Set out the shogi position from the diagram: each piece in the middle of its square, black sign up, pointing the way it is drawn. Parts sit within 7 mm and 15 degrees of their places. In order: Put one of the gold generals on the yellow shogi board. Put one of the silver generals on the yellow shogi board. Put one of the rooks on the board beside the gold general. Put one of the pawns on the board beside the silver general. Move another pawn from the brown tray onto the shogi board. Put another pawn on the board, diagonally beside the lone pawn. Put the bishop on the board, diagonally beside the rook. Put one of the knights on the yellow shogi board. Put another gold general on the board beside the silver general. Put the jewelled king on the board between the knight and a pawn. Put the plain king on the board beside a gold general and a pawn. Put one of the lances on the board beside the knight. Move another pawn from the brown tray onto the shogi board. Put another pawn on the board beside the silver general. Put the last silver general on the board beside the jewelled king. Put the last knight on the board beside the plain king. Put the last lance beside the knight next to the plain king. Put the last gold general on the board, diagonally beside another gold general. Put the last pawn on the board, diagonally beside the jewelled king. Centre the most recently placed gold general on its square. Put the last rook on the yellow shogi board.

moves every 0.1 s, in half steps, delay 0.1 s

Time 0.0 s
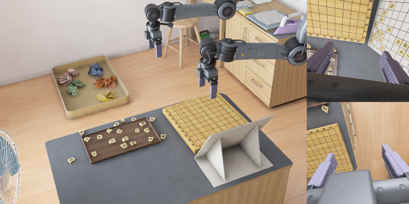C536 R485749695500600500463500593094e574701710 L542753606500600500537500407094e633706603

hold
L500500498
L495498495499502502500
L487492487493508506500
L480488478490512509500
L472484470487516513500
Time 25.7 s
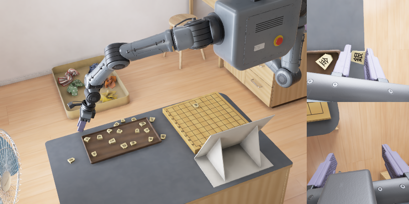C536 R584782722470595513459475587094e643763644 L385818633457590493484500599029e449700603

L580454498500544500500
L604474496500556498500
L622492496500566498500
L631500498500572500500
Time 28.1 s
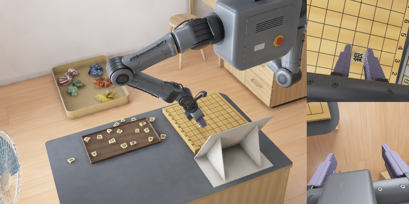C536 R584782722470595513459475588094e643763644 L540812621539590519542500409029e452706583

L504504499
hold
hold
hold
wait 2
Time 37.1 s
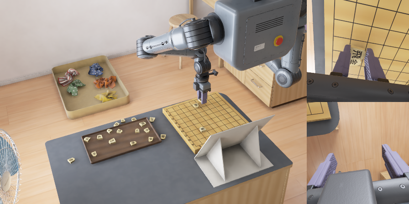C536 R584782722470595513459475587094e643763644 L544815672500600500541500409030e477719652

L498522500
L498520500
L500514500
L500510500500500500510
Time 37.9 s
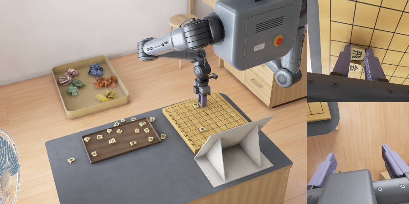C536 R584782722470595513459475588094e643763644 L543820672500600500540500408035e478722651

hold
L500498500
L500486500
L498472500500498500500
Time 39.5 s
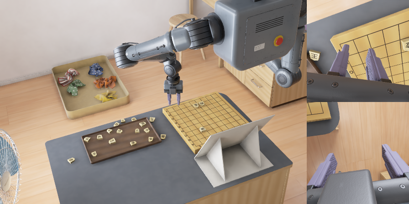C536 R584782722470595513459475588094e643763644 L504812666500600500600500495036e455712622

L412502484500428500500
L410500486500430500500
L410500484500430500500e487474454
L412500484500428502500
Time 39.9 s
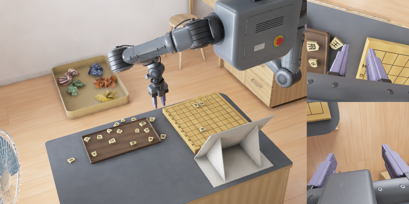C536 R584782722470595513459475588094e643763644 L484812662501600500588500548036e451707608

L410500486500428502500
L412500486500428500500
L412500484500428500500
L412502484500430500500
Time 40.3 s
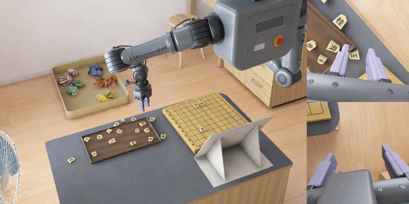C536 R584782722470595513459475588094e643763644 L462812658500600500542500591036e449703598

L412512484500430500500
L412524486500430500500
L423530487500438500500
L438532490500450500500
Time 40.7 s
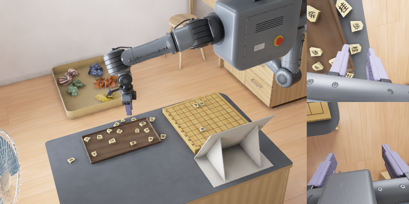C536 R584782722470595513459475588094e643763644 L445816656501600500497500600036e449703595

L457528494500464502500
L474520496500478502500
L489510498
L496502499500498500500
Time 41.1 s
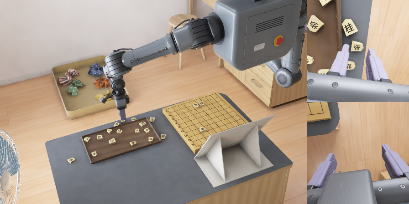C536 R584782722470595513459475588094e643763644 L437821654500600500474500596036e450706597

hold
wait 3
L500500502
hold
hold
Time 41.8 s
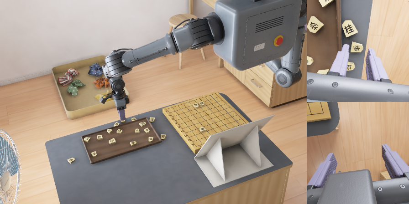C536 R584782722470595513459475588094e643763644 L437821654500600500473500596036e450706597

hold
L502514500
L504526499
L506528499
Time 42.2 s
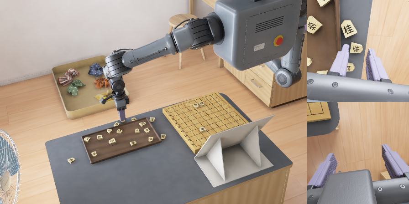C536 R584782722470595513459475588094e643763644 L437824654500600500473500596036e451708598

L502524500
L498516500
L500508500500500500485
hold
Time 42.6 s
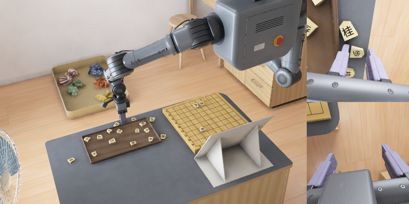C536 R584782722470595513459475588094e643763644 L437827654500600500473500596036e451709600

hold
hold
hold
hold
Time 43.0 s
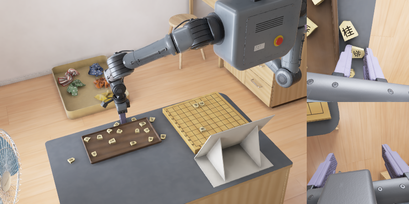C536 R584782722470595513459475588094e643763644 L437828654500600500473500596026e451710600

L500498500
L500484500500500500493
L502468500500500500504
L509456496
L522448491e490466474
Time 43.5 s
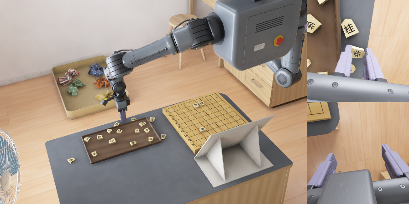C536 R584782722470595513459475587094e643763644 L438823654500600500473500596026e451708598

L545448481498498500500
L568454474498496500500
L590472464500496500500
L603492459500496498500
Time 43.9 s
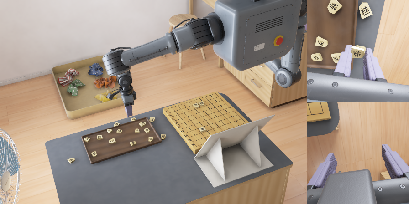C536 R584782722470595513459475588094e643763644 L450812650499600500471500596026e449701590

L609502458500496498500
L609502458500496500500
L609500456500494500500
L611500455500494498500
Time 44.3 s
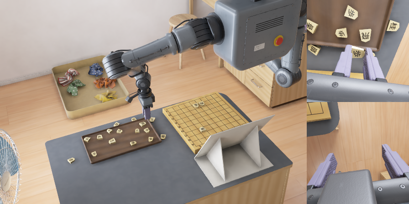C536 R584782722470595513459475588094e643763644 L473812640499600500468500595026e450700584

L611500457500496498500
L609500458500496500500
L609500458500496500500e506530515
L609502458500496498500e509538522
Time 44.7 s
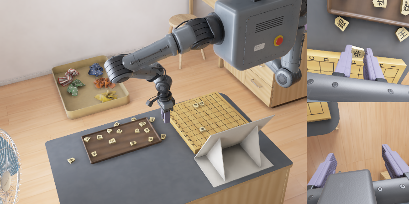C536 R584782722470595513459475588094e643763644 L498812630500600500465500594026e451704583

L607502458500496498500e514548525
L607500458500494500500
L594502463
L577506469500498500500
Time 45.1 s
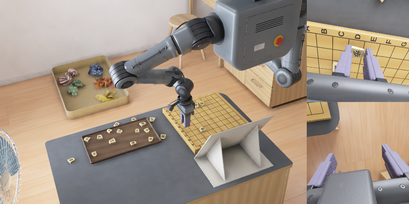C536 R584782722470595513459475588094e643763644 L521812621500600500461500592026e454714588

L553512479
L532516486500498500500
L513510495
L504502499
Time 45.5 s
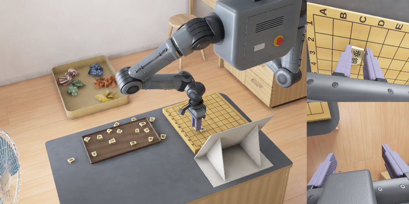C536 R584782722470595513459475587094e643763644 L531815617500600500460500592026e459724592

hold
hold
L500510500
L498520500500502500500
L500522498
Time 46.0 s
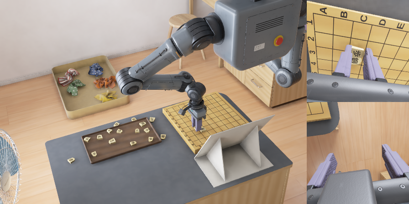C536 R584782722470595513459475588094e643763644 L532815617500600500460500592026e459724592

L500520500
L500516500
L500508502500500500510
L498504500500500500506
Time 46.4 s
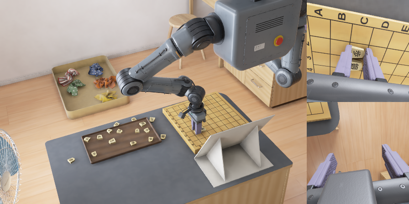C536 R584782722470595513459475588094e643763644 L532820617500600500461500592026e460725591

hold
hold
L500502500
hold
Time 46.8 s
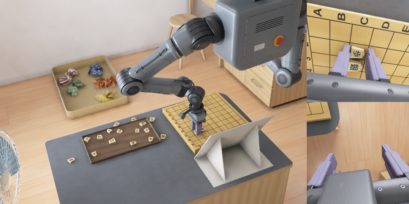C536 R584782722470595513459475588094e643763644 L531820617500600500461500592035e460725591

L500496500
L500484500
L498472500
L489464498
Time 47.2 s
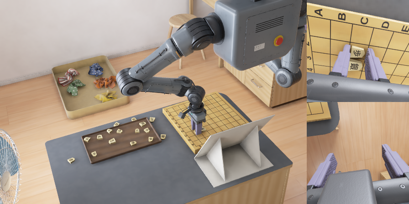C536 R584782722470595513459475588094e643763644 L531818617500600500461500592032e459724591

L474464494500500500503
L450476489
L428492484
L407500479500498500500
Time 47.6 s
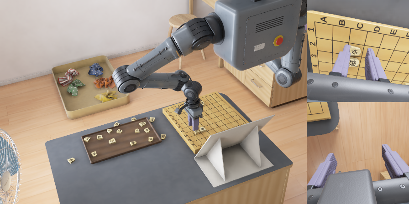C536 R584782722470595513459475587094e643763644 L526812616500600500461500592032e456717586

L392500476
L383500476
L383500476
L385500476
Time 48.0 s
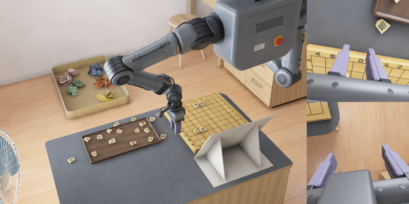C536 R584782722470595513459475588094e643763644 L503812611500600500460500592035e453697571

L387498475500498500500
L387500475
L385500476
L385500476
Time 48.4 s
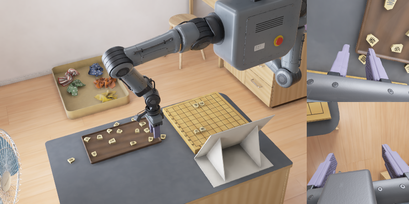C536 R584782722470595513459475588094e643763644 L478812605500600500459500591035e454683563

L385500476
L385500476500498500500
L385498476
L387500475
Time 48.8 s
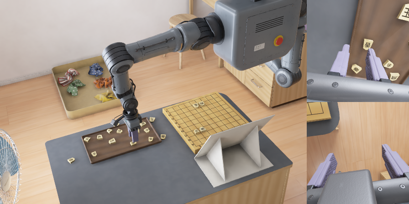C536 R584782722470595513459475588094e643763644 L452812600501600500459500591035e455678560

L385502476
L387506475500498502500
L389514475
L402524478
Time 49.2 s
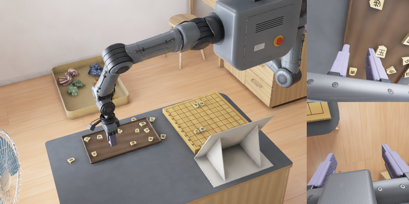C536 R584782722470595513459475588094e643763644 L424813594500600500458500591035e454683564

L420530482
L444526489
L465520492
L485510495
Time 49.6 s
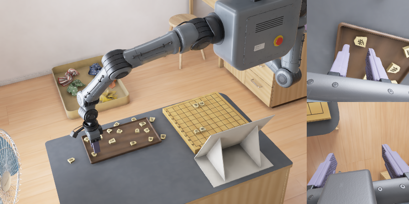C536 R584782722470595513459475588094e643763644 L409818591500600500458500591035e452690569

hold
L500500500
hold
L500502502500498500500
L500514500500494500500
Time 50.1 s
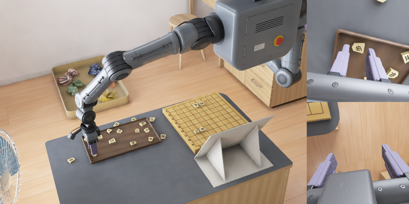C536 R584782722470595513459475588094e643763644 L407819590500600500457500590035e452692570

L502526500500492500500
L502528500500494500500
L502524500
L500514500
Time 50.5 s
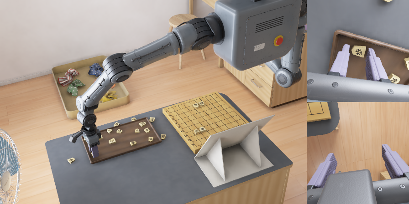C536 R584782722470595513459475588094e643763644 L407825590500600500453500588035e452696572

L500508500498500500486
L498504499
L498502500500500500500
hold
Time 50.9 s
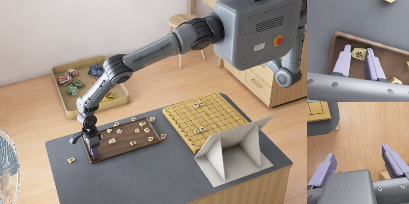C536 R584782722470595513459475588094e643763644 L407826590500600499453500588026e452698573

L500498500
L502484500
L502468501500500500492
L507454504
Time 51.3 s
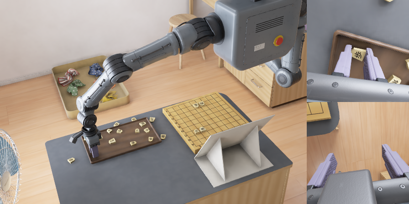C536 R584782722470595513459475588094e643763644 L408824590500600500453500588027e452697572

L523450511
L546454520
L567464531
L588480541500502498500
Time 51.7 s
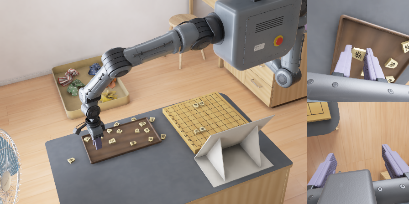C536 R584782722470595513459475588094e643763644 L415814594499600500453500588027e453687566

L604494547
L608500550502502500500
L608502550502504500500
L608500548
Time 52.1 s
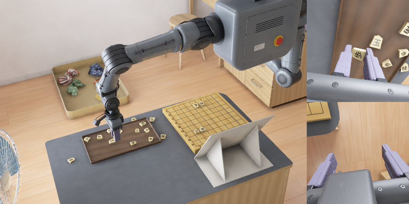C536 R584782722470595513459475588094e643763644 L437812604500600500455500589027e454681563

L608500550
L608502550500502500500
L608502550
L608500548500502498500
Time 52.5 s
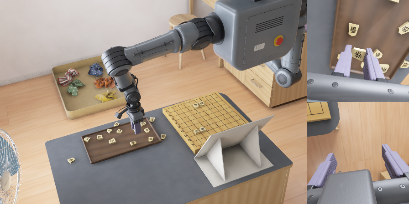C536 R584782722470595513459475588094e643763644 L461812615499600500456500590027e453685565

L607500551500502498500
L607502551500502500500
L608502550500504500500e495566559
L608500548
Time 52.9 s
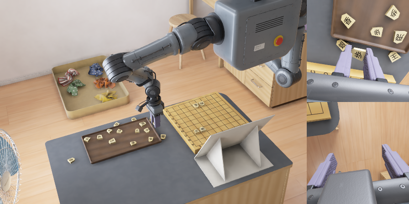C536 R584782722470595513459475588094e643763644 L485812626500600500458500591027e452696572

L602500550
L592504542498502500500
L578506535
L553512524
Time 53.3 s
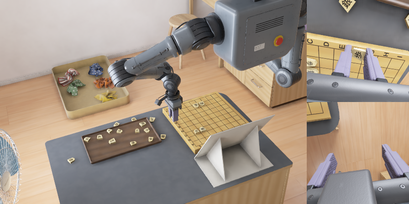C536 R584782722470595513459475588094e643763644 L508813636500600500459500591027e454716592

L530516515
L514510505
hold
hold
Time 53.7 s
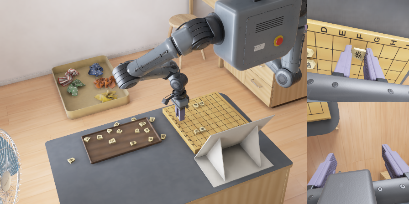C536 R584782722470595513459475587094e643763644 L513815638500600499459500591027e456720596

hold
hold
L498510500500486500500
L496518501502474500500
L498522500502482500500
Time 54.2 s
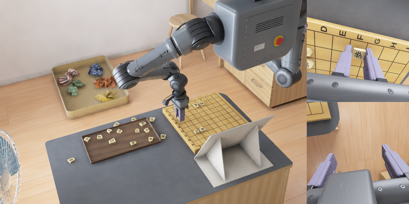C536 R584782722470595513459475588094e643763644 L512817639500600500451500587027e457721595

L498522499500494500500
L500516500
L500508502500500500510
L500504500500500500506
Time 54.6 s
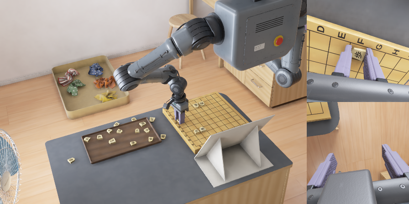C536 R584782722470595513459475588094e643763644 L512820638500600500448500586027e457722594

hold
hold
L502498500
L502484500
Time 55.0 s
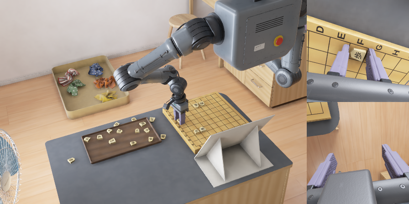C536 R584782722470595513459475588094e643763644 L512820638500600500448500586033e457722594

L500470500
L489464498
L476462495
L456476490
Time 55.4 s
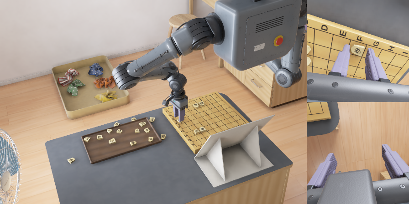C536 R584782722470595513459475587094e643763644 L511814638500600500448500586033e456720594

L437494486500498500503
L418500482
L407502479500498500500
L400506478
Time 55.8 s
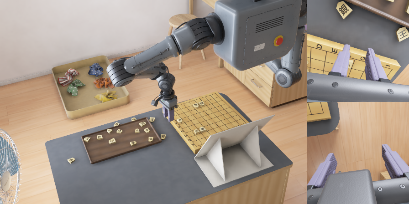C536 R584782722470595513459475588094e643763644 L493812634500600500447500585036e452707582

L403514480500498500500
L413524481
L428530484
L450526489
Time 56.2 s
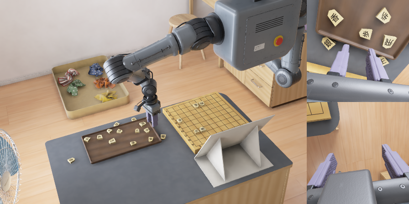C536 R584782722470595513459475588094e643763644 L476816631500600500446500584036e452701577

L470518495500498500500
L487510499
hold
hold
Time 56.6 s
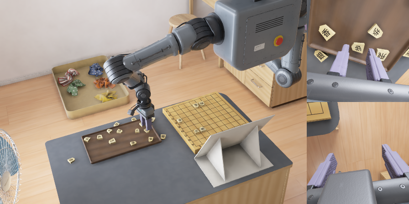C536 R584782722470595513459475588094e643763644 L470820630500600500446500584036e452700576

hold
L500514498
L501526498
L502528500e501514512
L500522500e498506511
